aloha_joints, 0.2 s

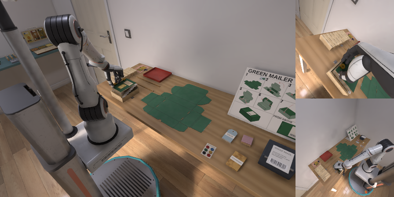R joints -48 -4 137 -59 26 69, 407 317 111, 0 0 -100, 95 31 0, 42, tips 21 35 176, 34 98 178, 9 99 178, -14 57 94, -30 56 85. Torso joints 477. Base. Camera -175 -634 749, 55 58 -60, 67 -74 -10
[-0.841, -0.073, 2.392, -1.032, 0.448, 1.201, 0.31, 0.021, 0.035, 0.176, 0.034, 0.098, 0.178, 0.009, 0.099, 0.178, -0.014, 0.057, 0.094, -0.030, 0.056, 0.085, 0.477, 0.000, 0.000, 0.000]

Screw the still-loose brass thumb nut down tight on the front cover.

[-0.843, -0.074, 2.392, -1.031, 0.449, 1.201, 0.28, 0.021, 0.037, 0.176, 0.034, 0.094, 0.178, 0.010, 0.096, 0.178, -0.014, 0.057, 0.093, -0.030, 0.056, 0.085, 0.477, 0.000, 0.000, 0.000]
